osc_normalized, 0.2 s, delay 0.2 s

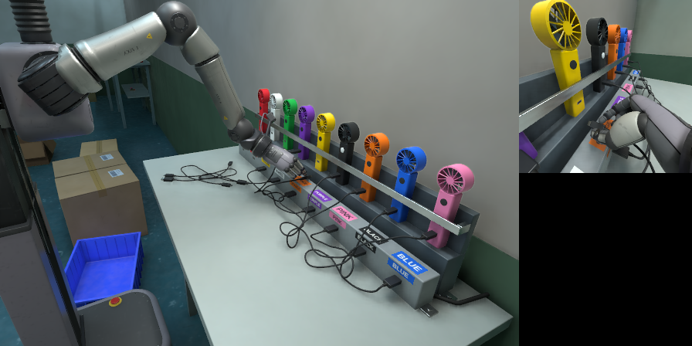R 605 -301 895, 73 1 -68, 1 -100 0, 5, tips 13 26 104, 13 52 105, 5 36 60, -8 33 55. Base. Camera 107 -941 1269, 45 78 -43, 87 -49 1

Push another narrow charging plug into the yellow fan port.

[0.000, -0.003, -0.019, 0.000, 0.000, 0.000, 0.87, 0.000, 0.000, 0.000, 0.000, 0.000, 0.000, 0.000, 0.000, 0.000, 0.000, 0.000, 0.000, 0.000, 0.000, 0.000]
